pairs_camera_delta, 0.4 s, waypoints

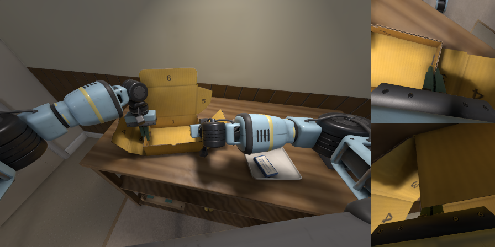R 64 18 583, -10 -7 99, -99 9 -9, 3. L -172 61 544, 3 85 53, -99 8 -7, 2. Base. Head -7 46. Camera 482, 0 -70 -72

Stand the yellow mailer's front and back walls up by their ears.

R: position x=-2 y=+8 z=+5 rotation rx=+0.4 ry=-0.5 rz=-0.4 grip=+1 | L: position x=+1 y=+3 z=+6 rotation rx=+0.9 ry=-0.5 rz=-0.3 grip=+30 | base forward=+0 left=+0 turn_left=+0.0
